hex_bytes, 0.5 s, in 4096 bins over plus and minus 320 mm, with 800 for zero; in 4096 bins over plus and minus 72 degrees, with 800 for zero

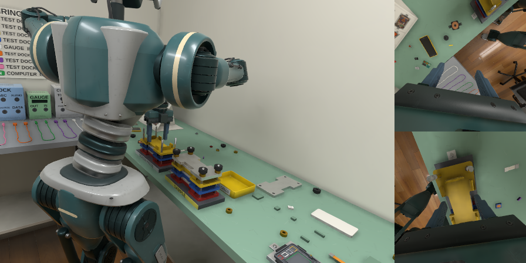R -130 352 1008, -1 100 0, 80 0 61, 65. L -351 153 1171, 0 100 1, -28 1 -96, 73. Base. Camera 1269, 3 29 96, 99 -11 0

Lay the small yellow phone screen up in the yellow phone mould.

67F93563C80080080069C786676A1B8017F8D9754D800800800
